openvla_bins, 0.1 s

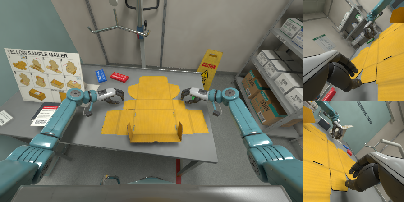R 196 -8 695, -40 35 85, -75 -65 -9, 18, tips 15 30 125, 21 63 126, 4 63 125. L -183 -4 692, 40 35 84, -75 65 9, 18, tips 15 -30 124, 21 -63 125, 5 -63 126. Base. Head 0 52. Camera 1453, 0 -61 -79

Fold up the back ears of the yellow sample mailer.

132 131 135 128 128 128 46 128 128 128 128 128 128 128 128 128 132 132 135 128 128 128 47 128 128 128 128 128 128 128 128 128 128 128 128 128 128
